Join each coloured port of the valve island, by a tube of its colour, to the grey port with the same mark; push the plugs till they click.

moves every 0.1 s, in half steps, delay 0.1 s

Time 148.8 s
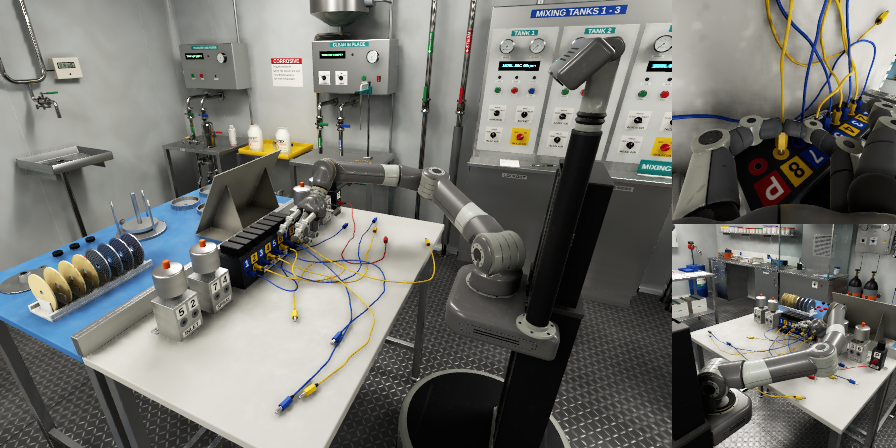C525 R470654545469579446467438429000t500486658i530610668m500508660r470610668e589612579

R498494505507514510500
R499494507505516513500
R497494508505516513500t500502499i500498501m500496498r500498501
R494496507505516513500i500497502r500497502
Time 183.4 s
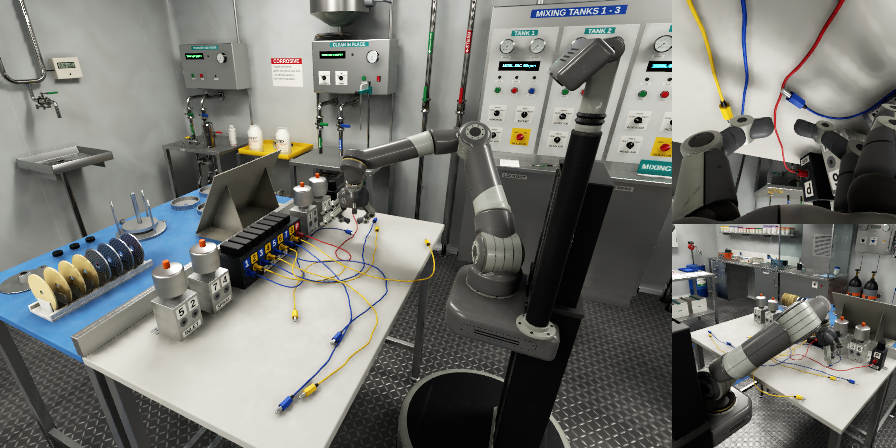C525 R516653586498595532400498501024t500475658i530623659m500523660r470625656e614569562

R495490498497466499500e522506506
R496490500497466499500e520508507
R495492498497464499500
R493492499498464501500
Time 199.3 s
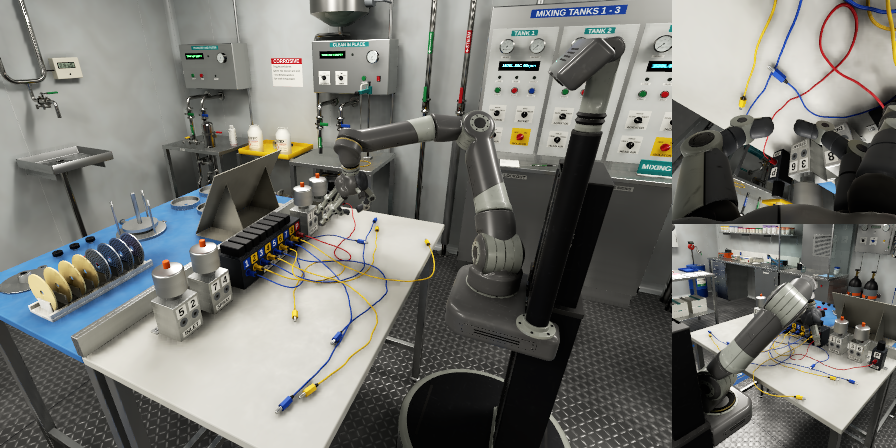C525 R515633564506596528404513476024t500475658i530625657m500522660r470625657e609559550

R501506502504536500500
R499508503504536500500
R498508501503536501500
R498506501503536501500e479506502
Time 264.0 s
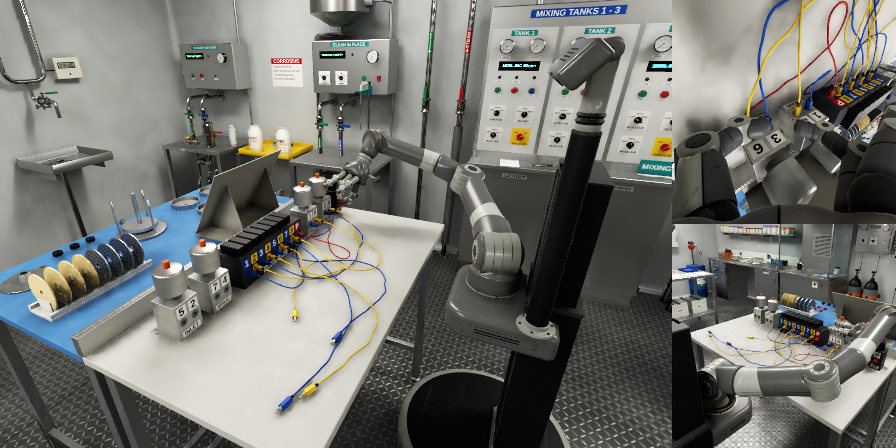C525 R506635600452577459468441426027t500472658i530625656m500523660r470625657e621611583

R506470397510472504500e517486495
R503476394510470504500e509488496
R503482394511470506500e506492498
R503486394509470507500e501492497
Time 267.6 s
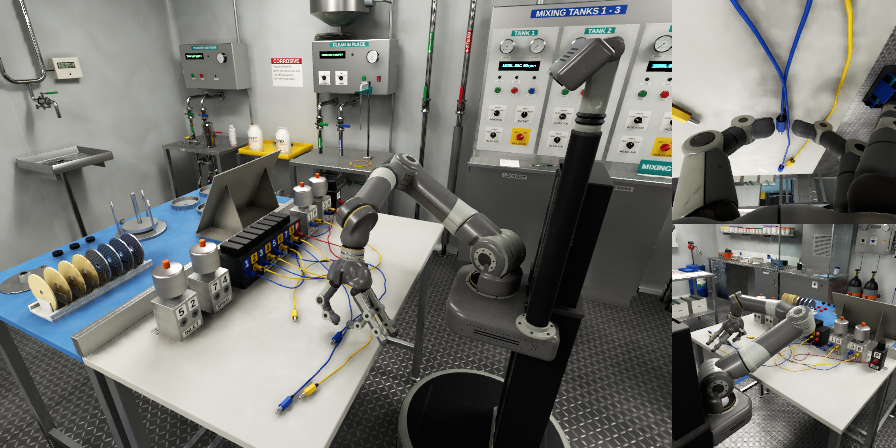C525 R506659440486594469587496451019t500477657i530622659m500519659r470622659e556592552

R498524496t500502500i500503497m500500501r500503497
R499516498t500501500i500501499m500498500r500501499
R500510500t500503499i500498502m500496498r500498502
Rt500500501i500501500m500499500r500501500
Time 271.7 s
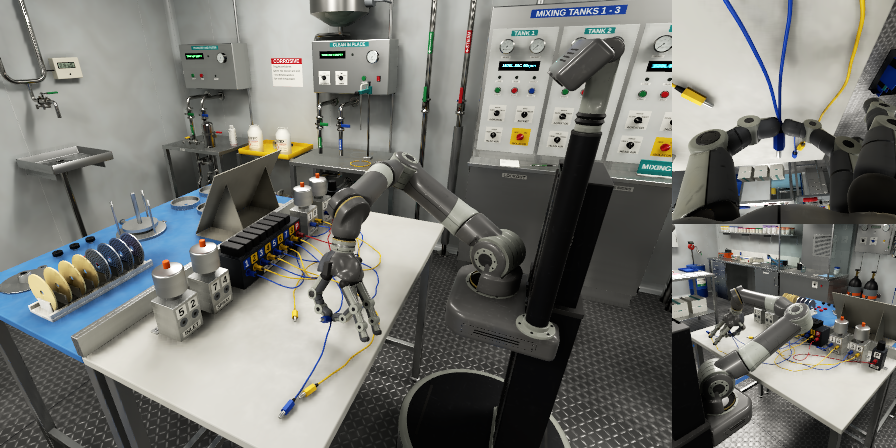C525 R500651438485593467583494445001t500483658i530609669m500508660r470609669e555589549

R509476496497518499500t500493500i500514490m500514501r500514490
R507478497496528500500i500510492r500510492
R506482498495532498500t500496500m500506500
R504482498495536498500e510486498
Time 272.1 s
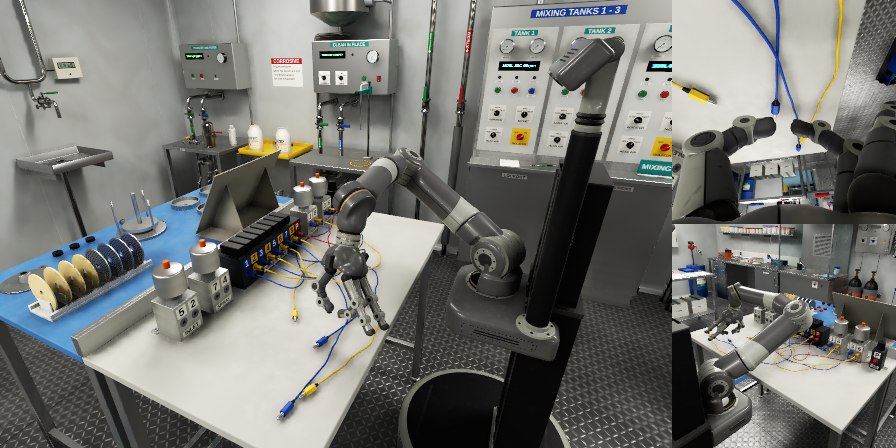C525 R501646437481593467575492435019t500477658i530623659m500520660r470623659e558586549

R502482499495536498500
R502484499495536498500
R500484500495536498500
R498484501495536498500
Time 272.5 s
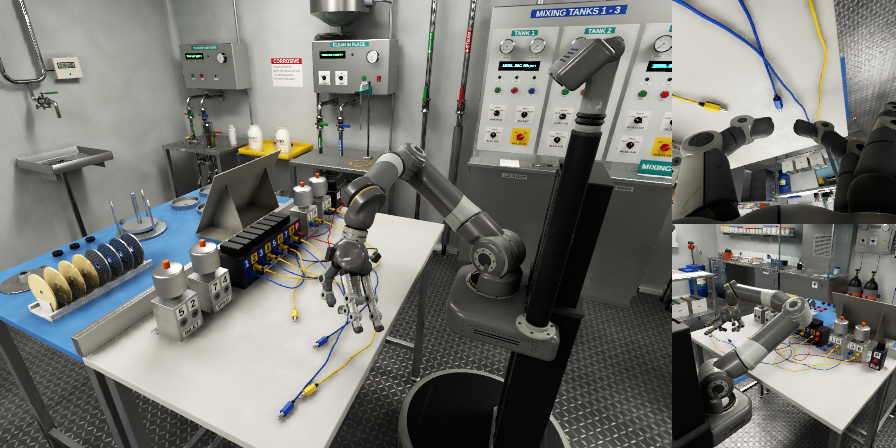C525 R502642437474592470554488417023t500475658i530624658m500522660r470624658e560582548

R494484502495536498500
R493486503495536498500e508480488
R491488504496536500500e505482487
R491488504496536500500
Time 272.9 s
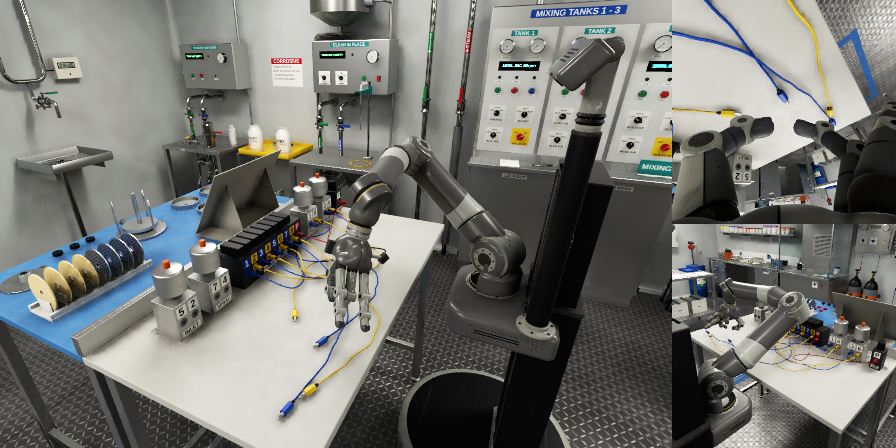C525 R500638437468591474528483406023t500475658i530624658m500522660r470624658e563577546

R491490504495536498500
R487492505495536498500
R485494506495536498500
R485494506495538498500e502482480
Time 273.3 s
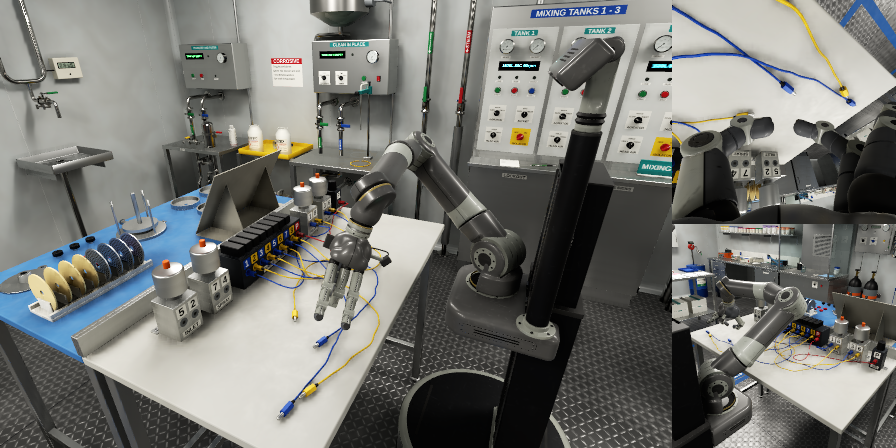C525 R498636439463591481500479402023t500475658i530624658m500522660r470624658e565572542

R485494506495538498500e500484478
R485496506497534499500e500484478
R487498505497530499500
R487498505496526500500
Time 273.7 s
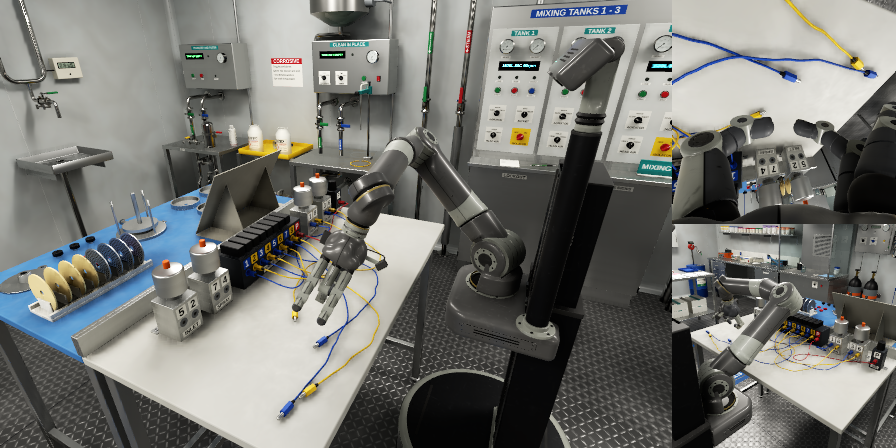C525 R494635440460591489472476407023t500475658i530624658m500522660r470624658e565568537

R486498508497518499500
R488500507500510500500
hold
R500500500500500500500
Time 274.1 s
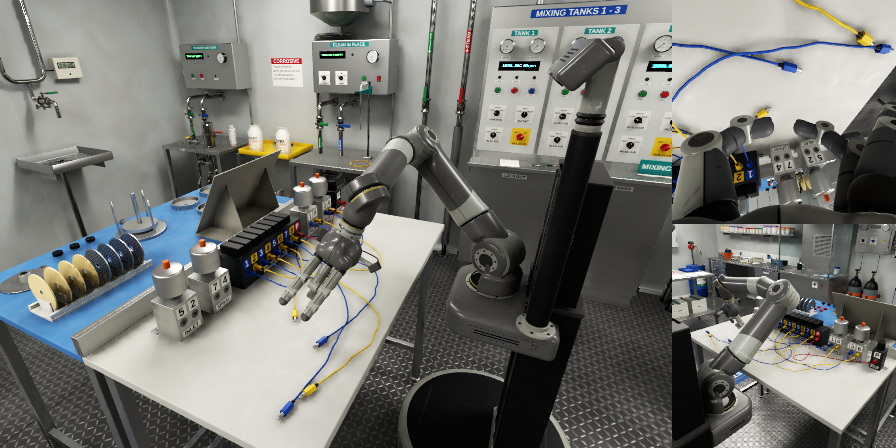C525 R491635442459591493458474413023t500475658i530624658m500522660r470624658e565566535

hold
hold
R505506496500496500500
R510510493500492500500
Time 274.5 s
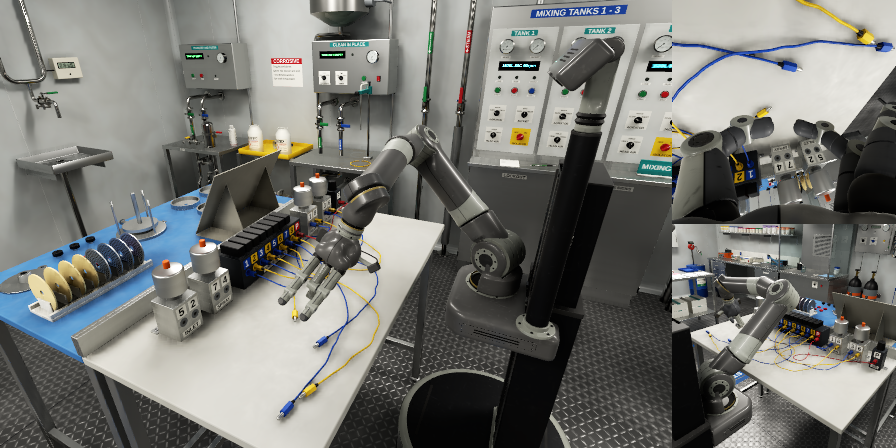C525 R491635442459591493458474413023t500475658i530624658m500522660r470624658e565566535

R510512493503484501500
R509512496505476502500
R509512496505470502500
R510512493506464499500
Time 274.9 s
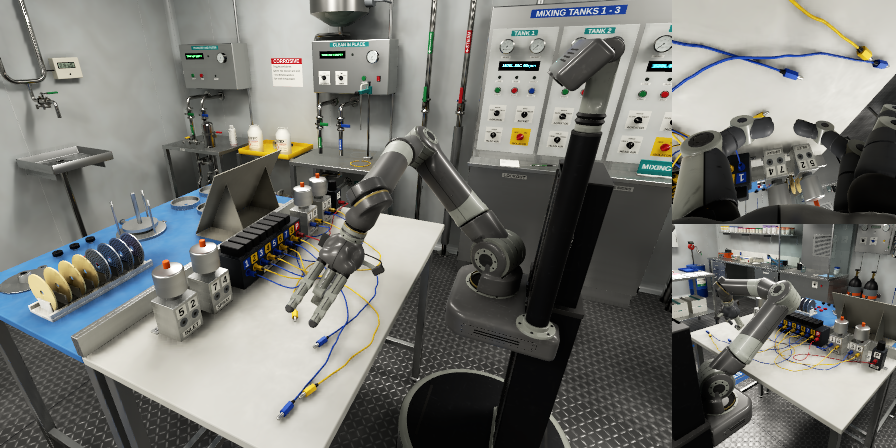C525 R493638440459591490469476408023t500475658i530624658m500522660r470624658e564568536

R508512494506464499500e491524519
R507514495505464502500e491524519
R507514497507464501500e493520518
R507514497507464501500
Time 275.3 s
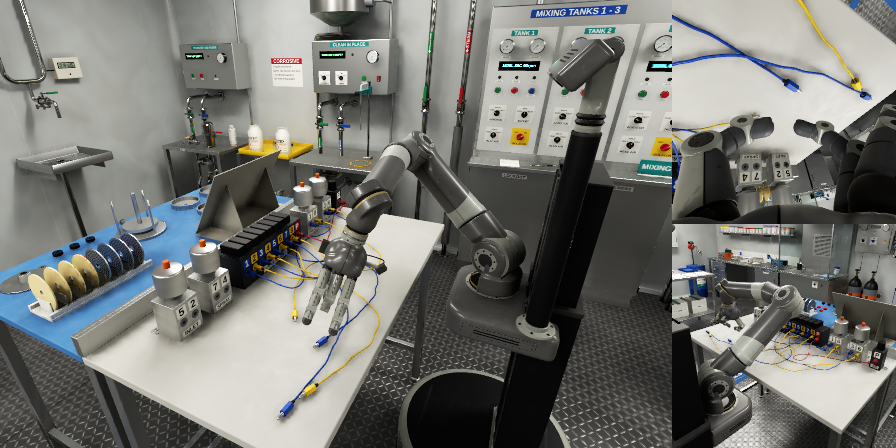C525 R495640439462591483496481402023t500475658i530624658m500522660r470624658e563572540

R506514498507464501500
R506514498506464499500
R506516498506464499500
R503516497505464502500
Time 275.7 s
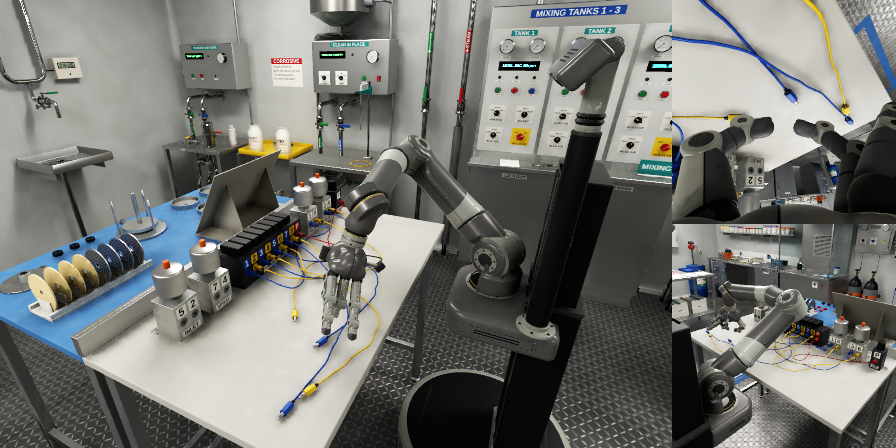C525 R497644438467592478524486404023t500475658i530624658m500522660r470624658e561576543

R504516498505464502500e487524510
R504516498507464501500e484524509
R501516497507464501500
R499516498507464501500
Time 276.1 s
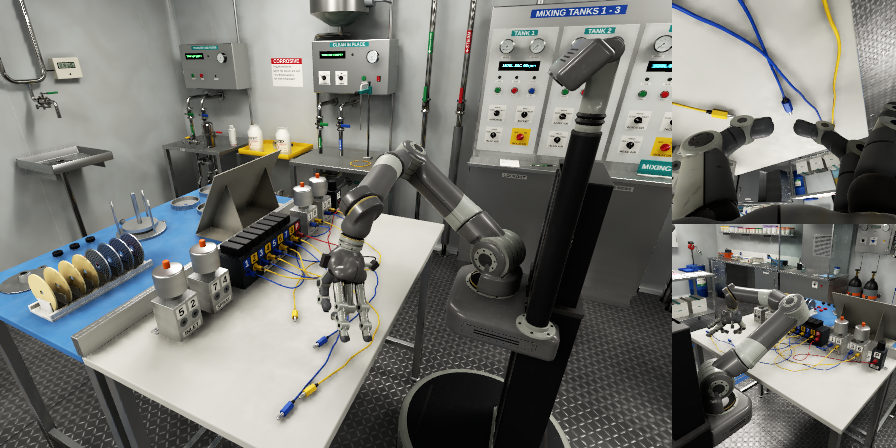C525 R498647438472593474551491414023t500475658i530624658m500522660r470624658e559581545

R500516500504468500500
R502516499504474500500
R502518499504482500500
R502518499502490499500
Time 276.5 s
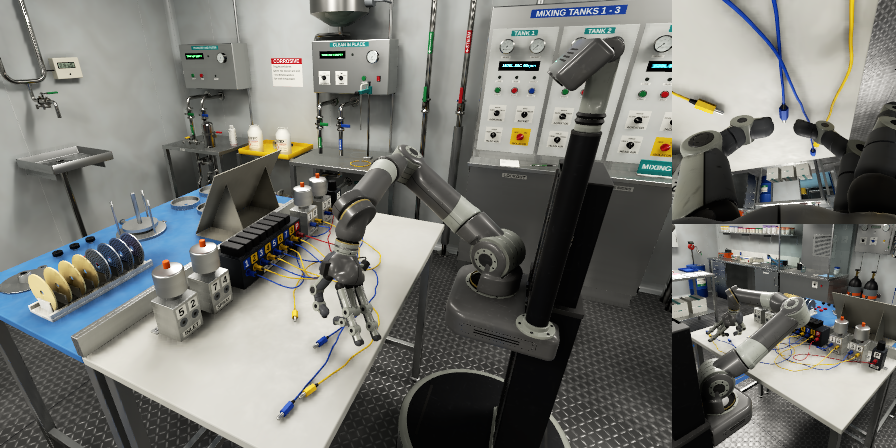C525 R498651437478594472570495429023t500475658i530624658m500522660r470624658e556584545

R500510500500496500500
hold
hold
hold
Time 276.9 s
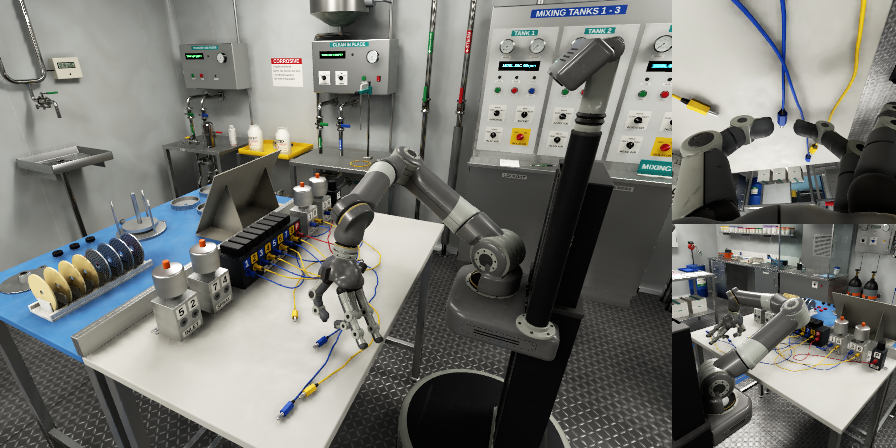C525 R498653437480594472574496433023t500475658i530624658m500522660r470624658e555585545

R497512497t500504500m500496500
R495524493t500503499i500500499m500498499r500500499
R493532490t500503500i500501499m500497500r500501499e484516494
R494534492i500501499m500499499r500501499e482518494
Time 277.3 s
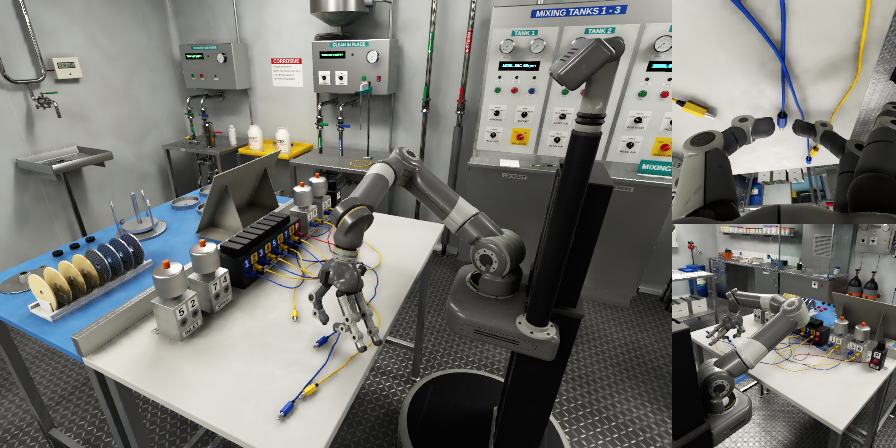C525 R498656436480594472574496432019t500477658i530623658m500520660r470623658e554585545

R495528493t500502499i500499501m500497499r500499501e488514497
R497524497t500499500i500503497m500499500r500503497e493508499
R499516498t500501499i500500499m500497499r500500499e496506500
R502510499i500503497m500500501r500503497e496506502
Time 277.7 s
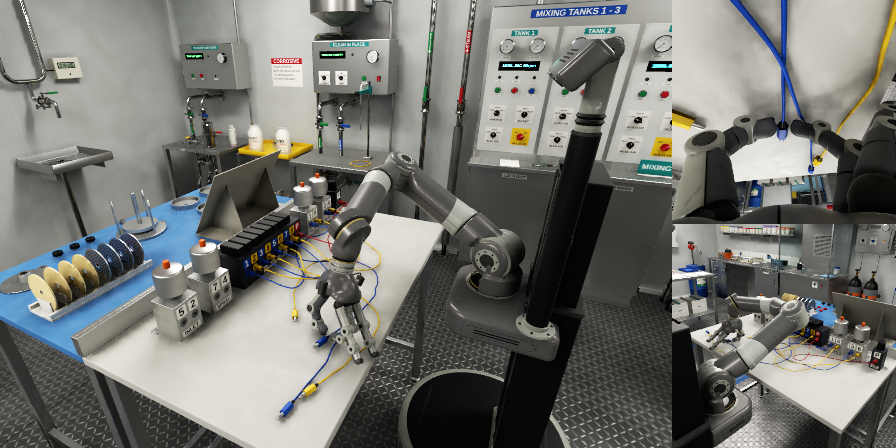C525 R496663435480594472574496432016t500479657i530621660m500518659r470621660e551588544

Rt500502499i500499500m500498499r500501499
Rt500500501i500505495m500501501r500505496
Ri500506495m500501501
hold
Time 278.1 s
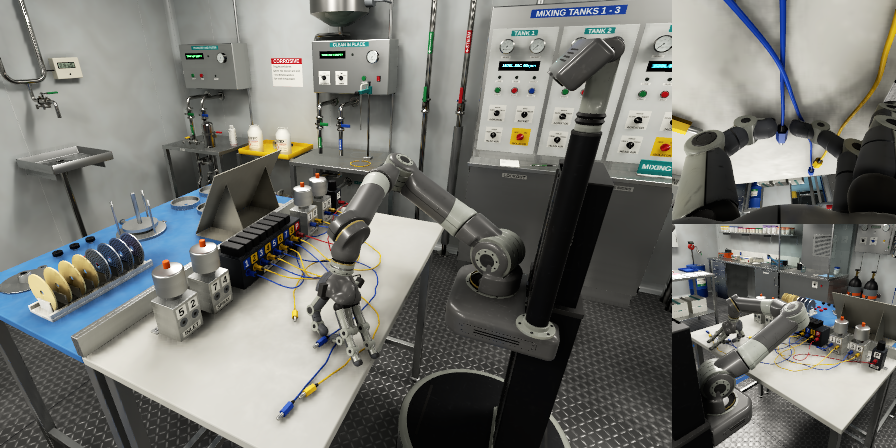C525 R497664435481594471574495433014t500480657i530622660m500517659r470619662e551590544

Rt500503502i500503497m500497501r500504496
R500504500t500504501i500499500m500495500
Rt500504501m500495500
Rt500504501m500495500r500503497
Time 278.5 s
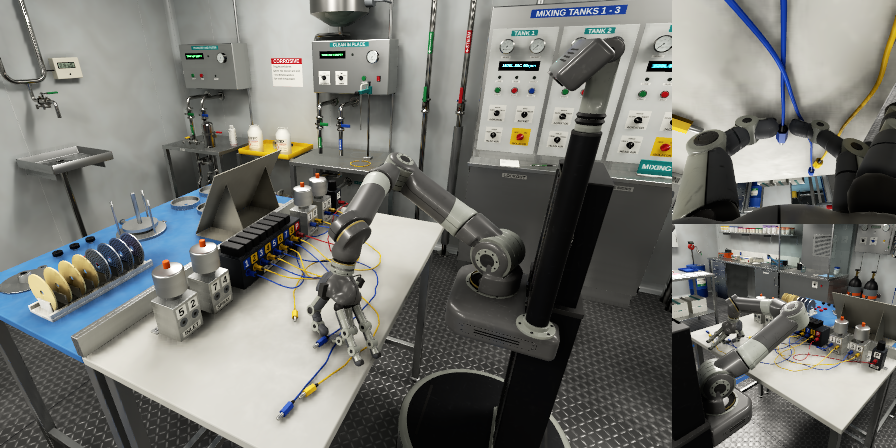C525 R497664435480594472574496432011t500482657i530625656m500516660r470622660e551589544

Rt500503501m500495500
Rt500503501m500495500
Rt500503501m500495500
Rt500499500i500500501m500498499
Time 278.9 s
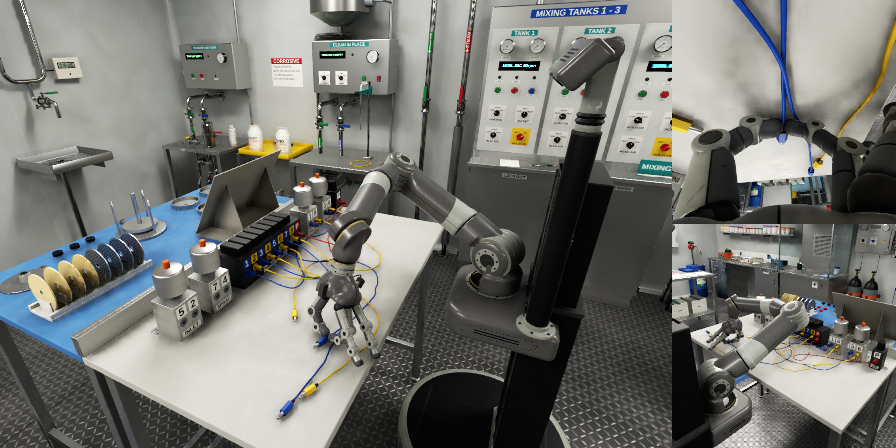C525 R497664435480594472574496432002t500486657i530624656m500511660r470621660e551589544

Rt500502499i500498502m500495497r500500499
Ri500494505r500497502
Ri500493506r500496503
Ri500492506r500498501
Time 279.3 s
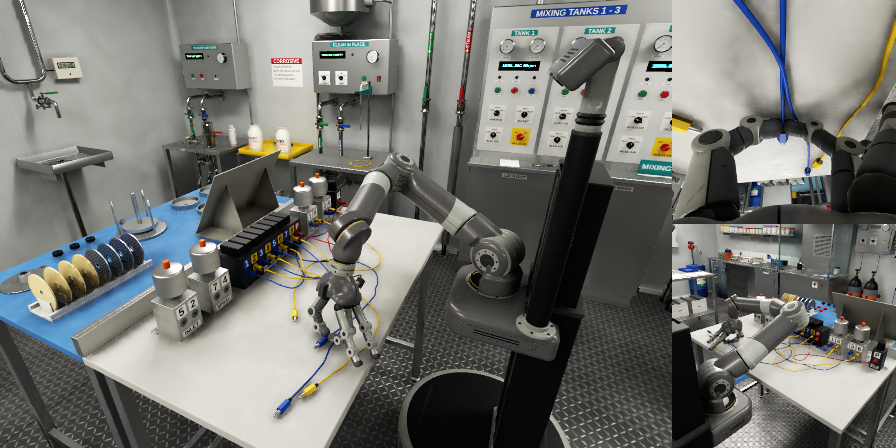C525 R497664435480594472574496433001t500486657i530623658m500510660r470617664e551589544

R498502501
R498490501
R496478502i500492506r500504497
R498482501
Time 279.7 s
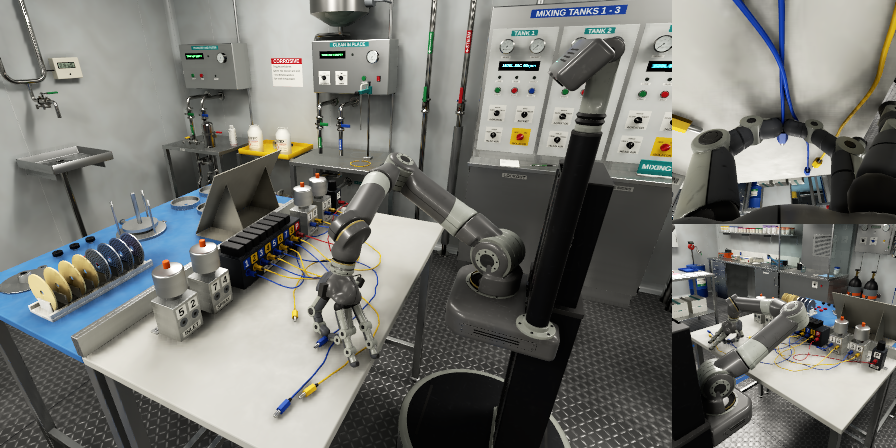C525 R497663435480594472574495433000t500486658i530620661m500509660r470610669e551589544

Ri500495504m500497499
Ri500496503r500505496
Rt500502499i500496503r500506496
R497494499
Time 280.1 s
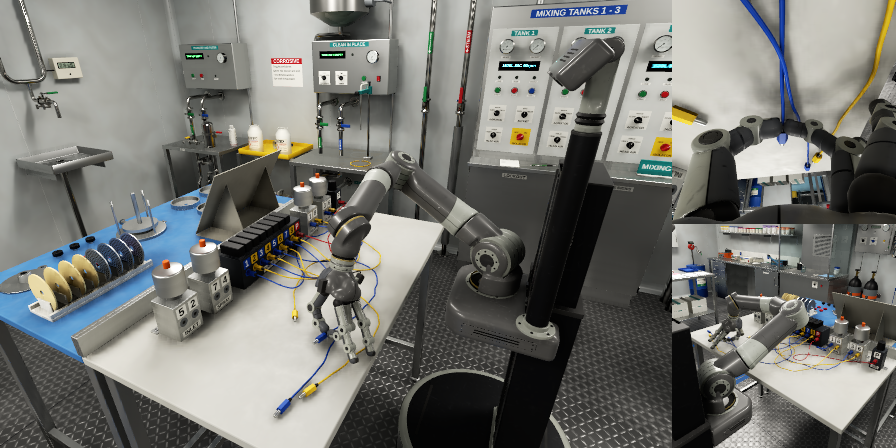C525 R496661435480594472574496432000t500486658i530612666m500510660r470610669e552588543

R481472495500504500500m500496498
R461450490498506501500i500498501
R449454487496516500500i500498501r500502498e487492475
R443470488493526499500i500498501r500501499e480500474
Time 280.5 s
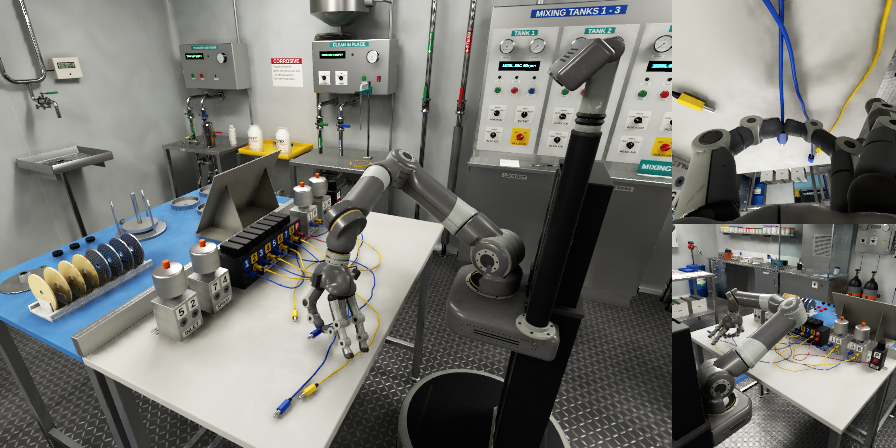C525 R492655434479594472572496431000t500486658i530610668m500509660r470614666e551585541

R443484488492530497500i500499501
R450488489492530497500t500503499i500497502m500495498r500502499
R452492490491530499500i500494504m500494497r500501499
R450496491491530499500t500504498i500492504m500493496r500499500
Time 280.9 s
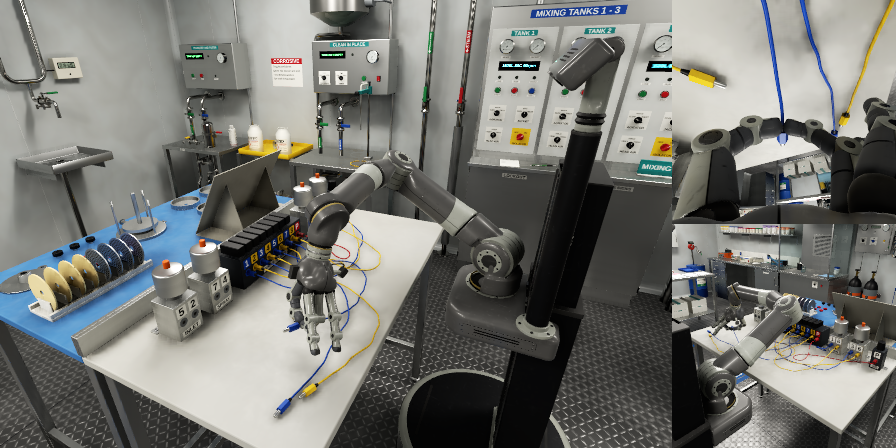C525 R479650431475593472555490417000t500486658i530608669m500509660r470611668e547585535

R449498493491530499500i500492504m500492496r500497502
R450498491491530499500t500505497i500493503m500492495r500493504e483510481
R451498493490530498500i500495503r500492505e481512480
R449500493490530498500e482510477
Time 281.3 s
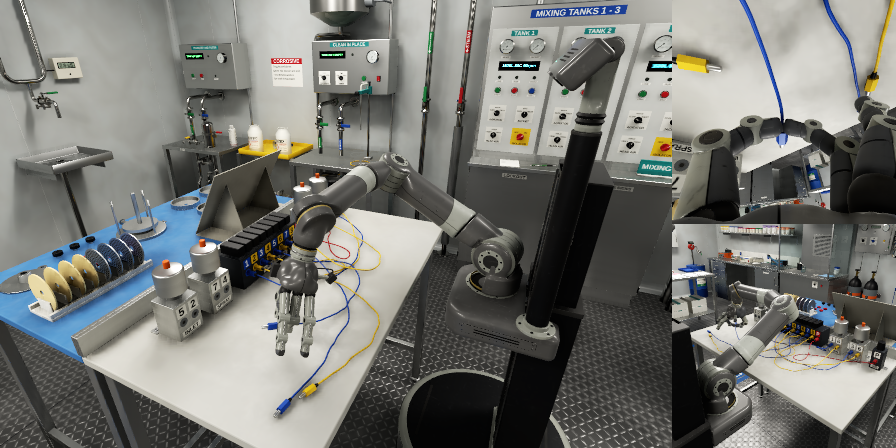C525 R468649429470591472534483408000t500486658i530599674m500509660r470609669e544586530

R449500493491532499500i500498501r500494503e483508475
R449502493493532499500
R449502493493530499500
R449502493491530499500r500496502
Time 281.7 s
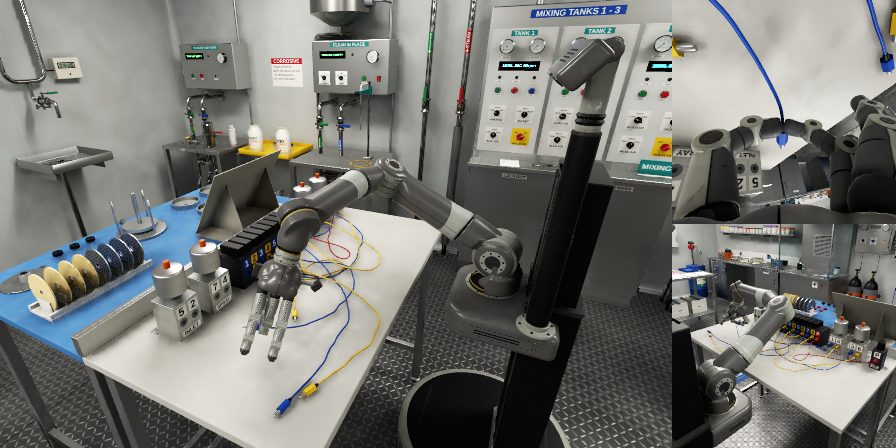C525 R457649427466590474510476403000t500486658i530595676m500509660r470600674e539588524

R450502495491530499500
R450504495491530499500
R450504495491530499500e482516473
R450506500491530499500e481518471
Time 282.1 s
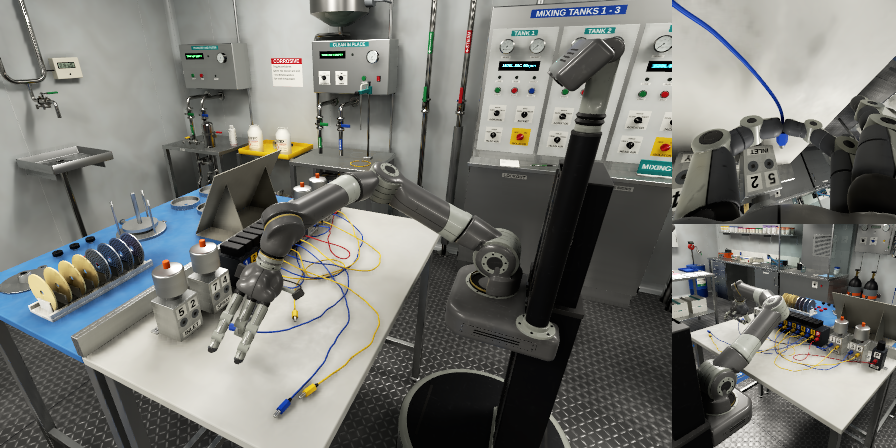C525 R445650426461589477487470406000t500486658i530595676m500509660r470597676e536590518

R448506500491530499500e482516468
R446506501493528499500e482516464
R441508505493522499500e481520465
R441508510496516500500e481524467
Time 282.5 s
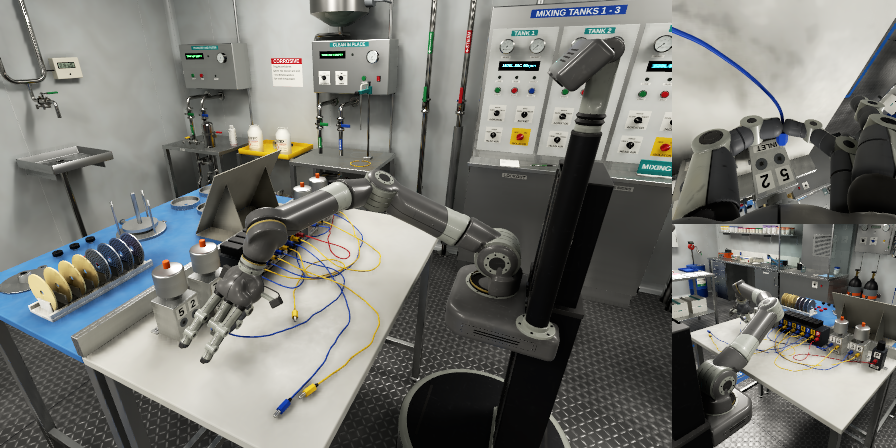C525 R433651426458589480466464413000t500486658i530595676m500509660r470597676e531594510

R455506513498510501500
R472502512
R488498507t500504498i500499500m500493496r500499500
Rt500503499i500501500m500496498
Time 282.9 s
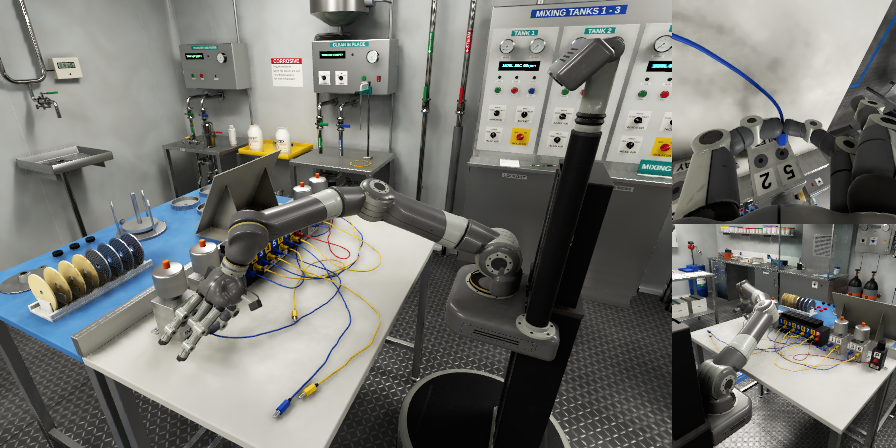C525 R423653428457589482458463417000t500486658i530595676m500509660r470597676e528598504

R500500500t500502499i500506498r500504498
Ri500508496r500508496
Ri500508496r500509495
R496498502498498496500i500506496
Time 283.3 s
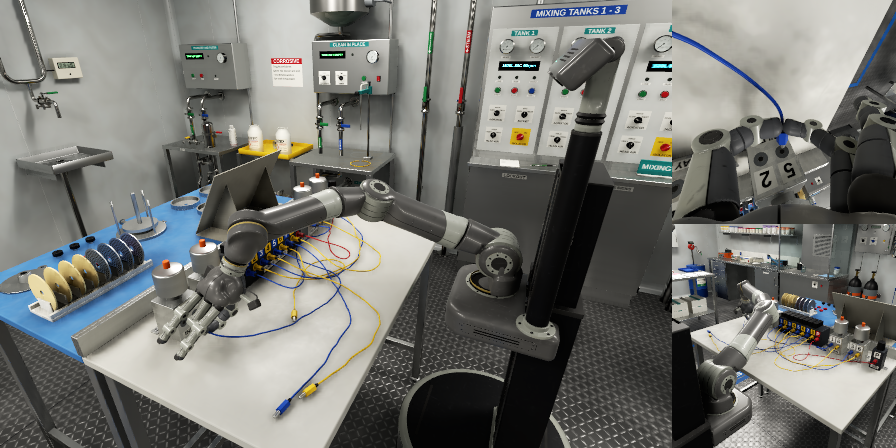C525 R422653429457588482459463417000t500486658i530600674m500509660r470599674e528598504

R491496504497498493500
R485498506493496490500i500503498r500503499
R483498507492496486500
R483498507495496489500t500503499
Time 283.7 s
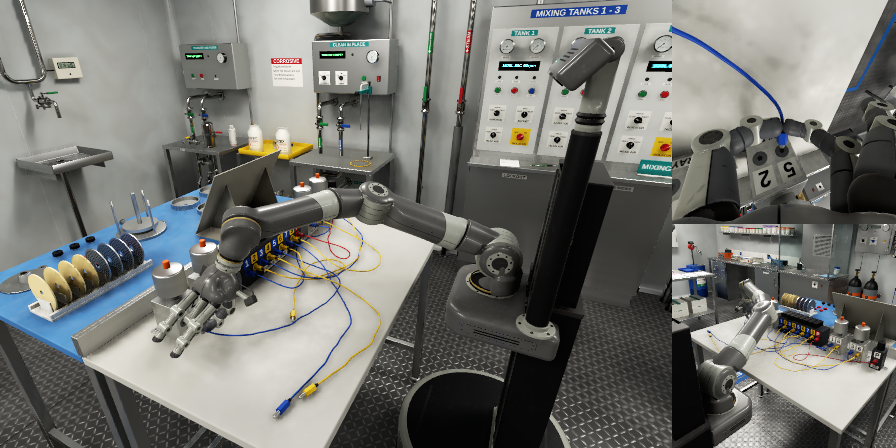C525 R421652429462590479458462417000t500486658i530605670m500509660r470606671e527600502

R485498506498498494500i500499501m500495497r500499500
R486498508m500496498r500500499
R488500507i500500501
R490500507i500501500r500501500
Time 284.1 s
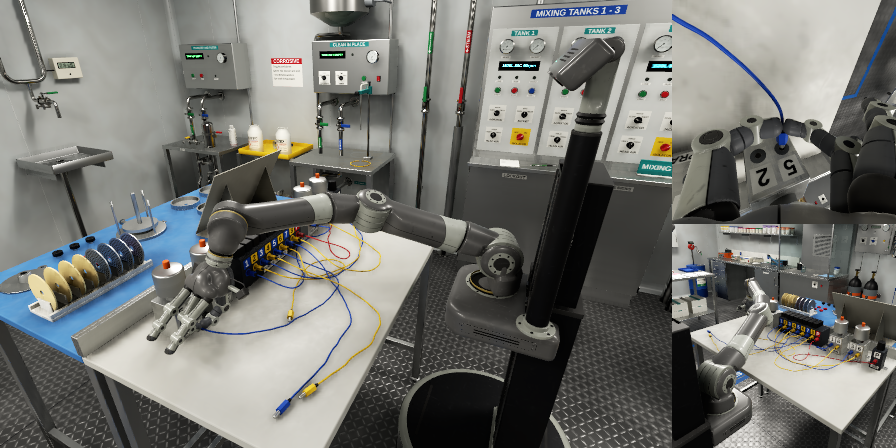C525 R417652431467591475458463417000t500486658i530606671m500509660r470606671e525603496

R490498507i500501499
R493498505i500502499
Ri500501499
Ri500498501m500495497
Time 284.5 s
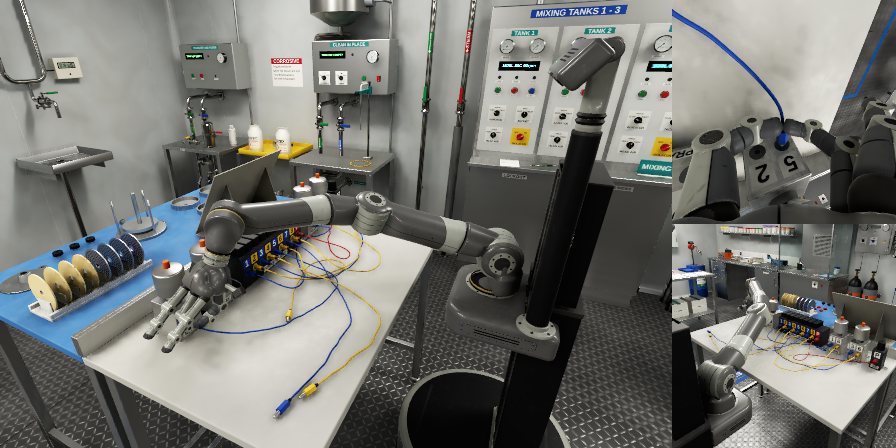C525 R416652432467591475458463417000t500486658i530607670m500509661r470608670e525604494

R497500503t500504498i500498501m500494497r500499500
R497500503499500503500i500495503m500493496r500498501
R496502506486500508500t500505497i500494503m500492495r500496502
R497502508473498514500i500494503r500494503
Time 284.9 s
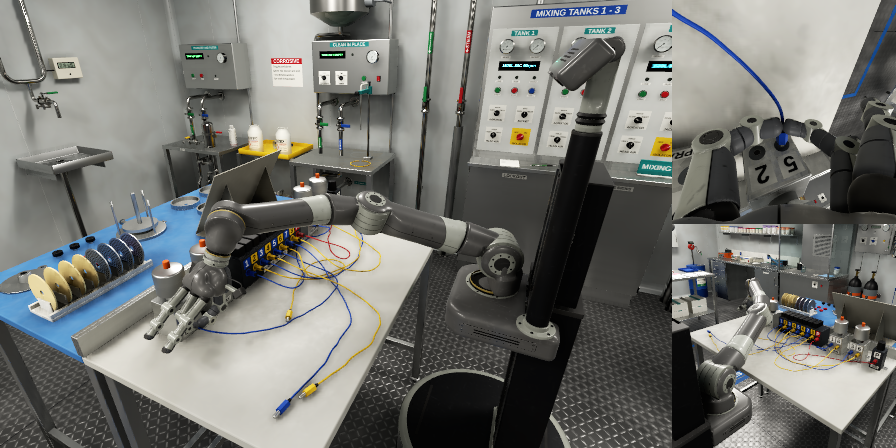C525 R415652432466590474458461418000t500486658i530605672m500509660r470606671e525604494

R499500509468498516500i500495503r500494503e511530608
R502498504468500516500i500494503r500494503e511540597
R500498504481504512500r500494503
R497498503495508509500i500498501
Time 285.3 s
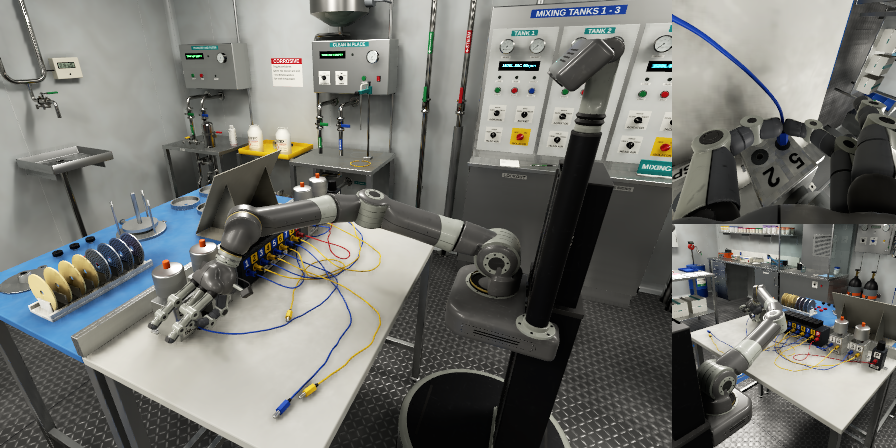C525 R415652433457579456464440429000t500486658i530597675m500509660r470599675e527609515

R494498502501510506500i500498500
R492500506500510504500
R491500510502506504500
R488498514
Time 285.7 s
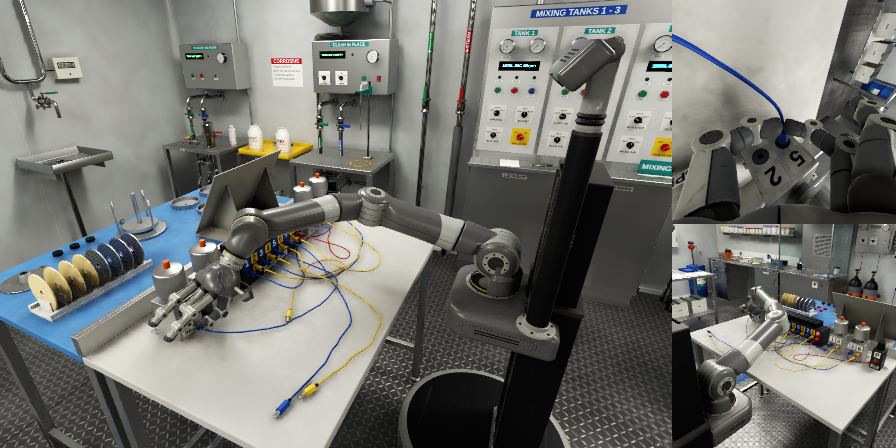C525 R414652432451577459462438431000t500486658i530594676m500509660r470595676e528609518

R486498517
R484500518
R486500517
R484498520
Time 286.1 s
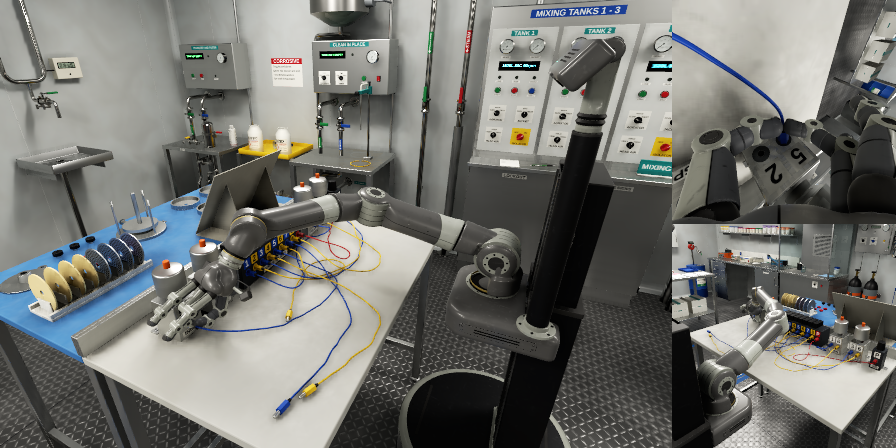C525 R413652433451577459462439431000t500486658i530594676m500509661r470595676e528609518

R483498522
hold
hold
R489498511t500504498i500503499m500493496r500502499
R497498503t500498499i500515493m500501497r500514493
